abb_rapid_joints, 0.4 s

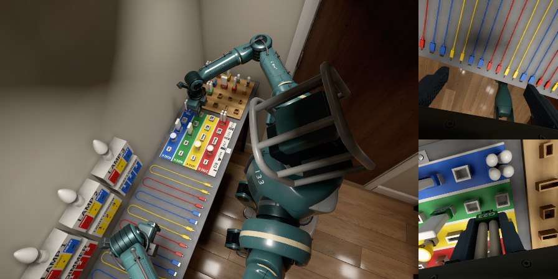R joints 95 63 -103 106 90 -81 50, 437 -307 98, -1 0 -100, -11 -99 0, 31. L joints -26 126 29 114 118 -76 37, 394 314 233, 0 0 -100, 0 -100 0, 110. Torso joints 420. Base. Camera 169 322 1045, 16 -46 -87, -96 -27 -4
T_ROB_R: MoveAbsJ [95.0,62.8,-103.3,106.5,89.8,-81.2,49.8], vmax, fine, tool0;
T_ROB_R: g_MoveTo 30.7;
T_ROB_L: MoveAbsJ [-26.3,125.6,28.6,113.7,118.4,-75.8,36.9], vmax, fine, tool0;
T_ROB_L: g_MoveTo 110.0;
Set_torso [420.1];
Set_base [0.0,0.0,0.0];

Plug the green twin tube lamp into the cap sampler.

T_ROB_R: MoveAbsJ [92.8,57.6,-104.2,104.7,88.6,-78.3,53.4], vmax, fine, tool0;
T_ROB_R: g_MoveTo 0.0;
T_ROB_L: MoveAbsJ [-26.2,125.5,28.7,113.7,118.5,-75.8,36.9], vmax, fine, tool0;
Set_base [-0.1,0.1,0.0];
